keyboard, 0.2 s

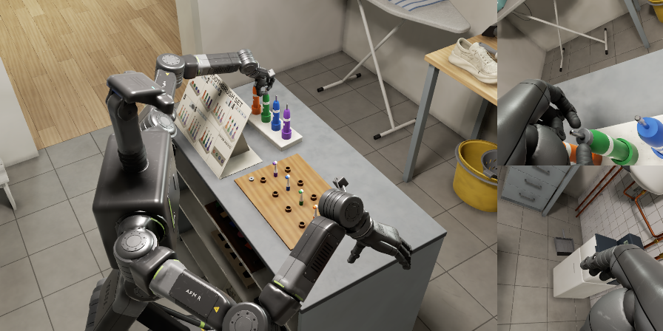R 271 1009 764, 0 100 0, 100 0 4, 96, tips 15 -12 123, 21 106 124, 4 106 125, -13 107 122, -28 104 102. L 33 1237 1758, 0 100 0, -58 0 -81, 10, tips 17 -28 107, 18 -63 107, 7 -45 64, -10 -42 58, -22 -41 52. Base. Camera 1398, -2 68 73, 100 3 0

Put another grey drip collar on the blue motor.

L> d3 r20 s5 z14 thumb -1 7 -1 index -2 -8 0 middle 0 0 5 ring 0 1 4 little 0 0 3
